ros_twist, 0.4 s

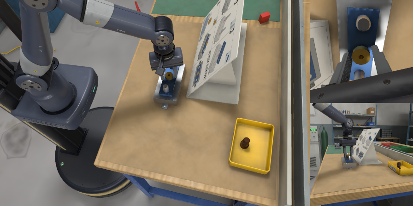R 508 139 932, 0 0 -100, -94 -34 0, 39. Base. Camera 694 -374 1678, -24 45 -86, 96 24 -15

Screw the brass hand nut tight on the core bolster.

twist: {linear: {x: -0.001, y: 0.002, z: -0.001}, angular: {x: 0.00, y: 0.01, z: 2.20}}
gripper: {position: 0.039}
cmd_vel: {linear: {x: 0.000, y: 0.000}, angular: {z: 0.000}}
